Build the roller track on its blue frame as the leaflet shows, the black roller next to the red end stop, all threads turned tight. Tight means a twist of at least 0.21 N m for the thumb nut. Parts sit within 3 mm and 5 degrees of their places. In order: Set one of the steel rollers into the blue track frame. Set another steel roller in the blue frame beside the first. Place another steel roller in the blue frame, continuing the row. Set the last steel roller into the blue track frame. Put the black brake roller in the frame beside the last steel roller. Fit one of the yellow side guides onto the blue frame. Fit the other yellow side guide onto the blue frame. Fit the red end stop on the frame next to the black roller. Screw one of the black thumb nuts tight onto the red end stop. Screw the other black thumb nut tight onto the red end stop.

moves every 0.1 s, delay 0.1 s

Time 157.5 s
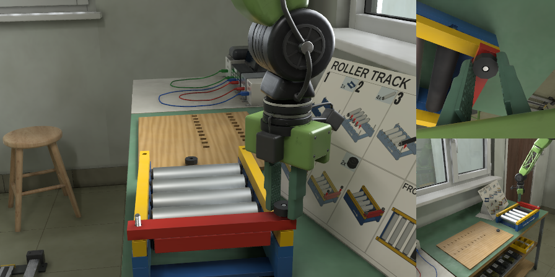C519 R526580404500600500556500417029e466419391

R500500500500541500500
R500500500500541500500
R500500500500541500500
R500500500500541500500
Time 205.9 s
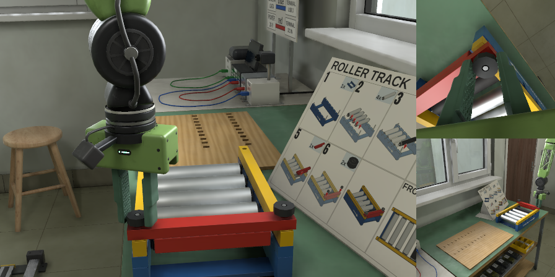C519 R475580399500600500406500533028e451404393

R500500500500502500514
hold
R500500500500501500500
hold
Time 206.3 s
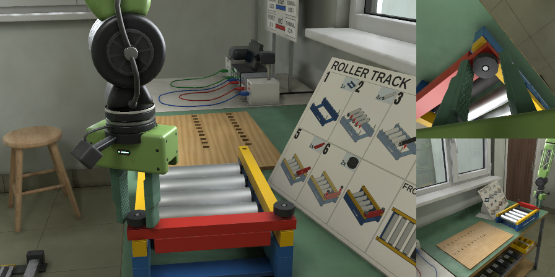C519 R475580399500600500406500534043e451404393

R500499500
R500491500
R500480500
R499465502500497500500
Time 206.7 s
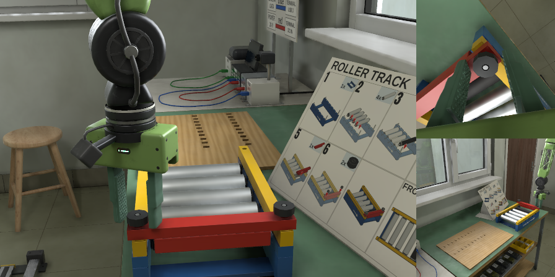C519 R475578399500600500406500534043e448401392

R500454504500494500500
R499450509500485500500
R499454515500475500538
R499464520500468500500
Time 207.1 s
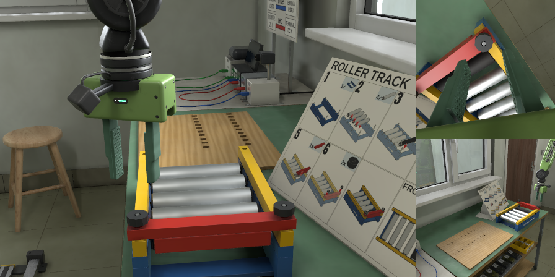C519 R475559402500600500402500519043e430387390

R498474522500466501500
R498484522500465501500
R499490522500465500500
R498494520500468500500
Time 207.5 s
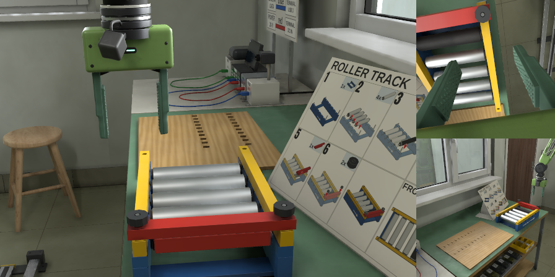C519 R474549411500600500405500468081e422383394

R499497518500471500500
R500499514500478500500
R499499509500485500500
R499500505501492500500
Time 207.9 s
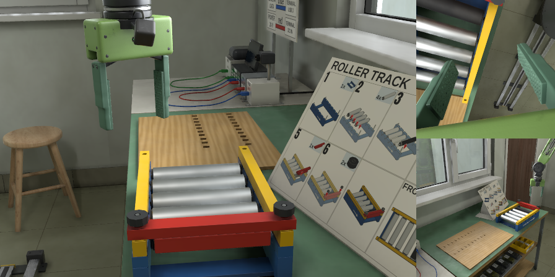C519 R473547418500600499424500435081e421383397

hold
hold
hold
hold
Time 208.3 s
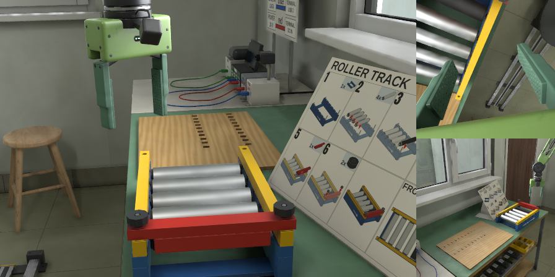C519 R473547419500600500427500432081e421383397

hold
hold
hold
hold
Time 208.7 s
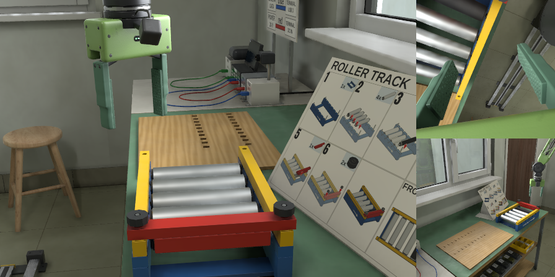C519 R473547419500600500427500432081e421383397

hold
hold
hold
hold
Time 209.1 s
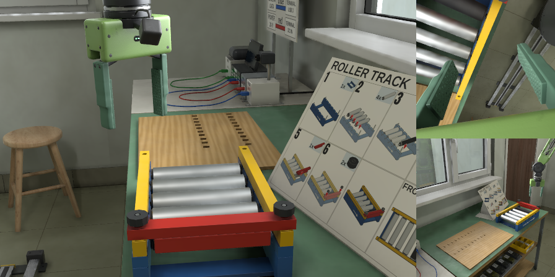C519 R473547419500600500427500432081e421383397

done
